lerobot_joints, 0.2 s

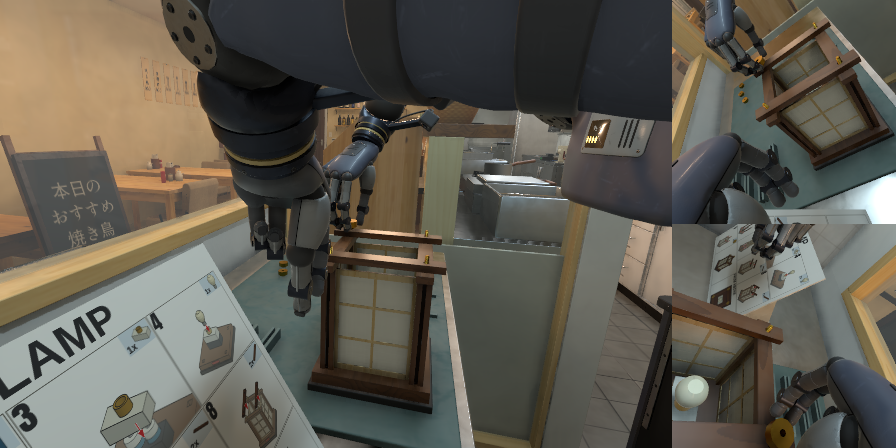R joints 118 36 -130 118 76 -28 37, 482 -71 239, 0 -1 -100, 62 78 -1, 30, tips 15 24 125, 24 69 126, 7 69 125, -10 41 66, -21 39 60. L joints 72 55 -69 90 111 -76 -59, 521 230 244, 0 0 -100, 0 100 0, 20, tips 15 -29 124, 24 -65 125, 6 -64 125, -10 -40 66, -21 -39 60. Torso joints 765. Base. Camera 482 520 380, 4 -97 -24, -100 -5 2
{"right_j1.pos": 118.5, "right_j2.pos": 36.4, "right_j3.pos": -130.5, "right_j4.pos": 117.8, "right_j5.pos": 76.5, "right_j6.pos": -27.7, "right_j7.pos": 37.4, "right_grip.pos": 31, "right_thumb_x.pos": 15.0, "right_thumb_y.pos": 24.3, "right_thumb_z.pos": 124.8, "right_index_x.pos": 24.1, "right_index_y.pos": 68.9, "right_index_z.pos": 125.9, "right_middle_x.pos": 6.5, "right_middle_y.pos": 69.5, "right_middle_z.pos": 125.4, "right_ring_x.pos": -9.9, "right_ring_y.pos": 40.5, "right_ring_z.pos": 66.0, "right_little_x.pos": -21.1, "right_little_y.pos": 39.2, "right_little_z.pos": 59.5, "left_j1.pos": 72.1, "left_j2.pos": 55.1, "left_j3.pos": -68.9, "left_j4.pos": 90.4, "left_j5.pos": 111.3, "left_j6.pos": -76.3, "left_j7.pos": -59.4, "left_grip.pos": 21, "left_thumb_x.pos": 14.8, "left_thumb_y.pos": -29.2, "left_thumb_z.pos": 124.1, "left_index_x.pos": 23.6, "left_index_y.pos": -64.6, "left_index_z.pos": 125.2, "left_middle_x.pos": 6.5, "left_middle_y.pos": -64.2, "left_middle_z.pos": 125.1, "left_ring_x.pos": -9.8, "left_ring_y.pos": -40.3, "left_ring_z.pos": 66.0, "left_little_x.pos": -21.4, "left_little_y.pos": -39.1, "left_little_z.pos": 59.6, "t1.pos": 764.6, "forward.pos": 0.0, "left.pos": 0.0, "turn_left.pos": 0.0}

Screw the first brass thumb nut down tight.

{"right_j1.pos": 114.6, "right_j2.pos": 39.0, "right_j3.pos": -126.7, "right_j4.pos": 113.4, "right_j5.pos": 96.8, "right_j6.pos": -27.2, "right_j7.pos": 4.9, "right_grip.pos": 31, "right_thumb_x.pos": 14.8, "right_thumb_y.pos": 23.7, "right_thumb_z.pos": 124.8, "right_index_x.pos": 24.1, "right_index_y.pos": 68.9, "right_index_z.pos": 125.9, "right_middle_x.pos": 6.5, "right_middle_y.pos": 69.6, "right_middle_z.pos": 125.3, "right_ring_x.pos": -9.9, "right_ring_y.pos": 40.6, "right_ring_z.pos": 65.6, "right_little_x.pos": -20.8, "right_little_y.pos": 39.2, "right_little_z.pos": 59.5, "left_j1.pos": 72.1, "left_j2.pos": 54.9, "left_j3.pos": -68.9, "left_j4.pos": 90.3, "left_j5.pos": 111.2, "left_j6.pos": -76.3, "left_j7.pos": -59.4, "left_grip.pos": 21, "left_thumb_x.pos": 14.7, "left_thumb_y.pos": -29.1, "left_thumb_z.pos": 124.5, "left_index_x.pos": 23.3, "left_index_y.pos": -64.5, "left_index_z.pos": 125.7, "left_middle_x.pos": 6.5, "left_middle_y.pos": -64.1, "left_middle_z.pos": 125.1, "left_ring_x.pos": -9.9, "left_ring_y.pos": -40.2, "left_ring_z.pos": 65.3, "left_little_x.pos": -20.8, "left_little_y.pos": -39.2, "left_little_z.pos": 59.1, "t1.pos": 765.0, "forward.pos": 0.0, "left.pos": 0.0, "turn_left.pos": 0.0}
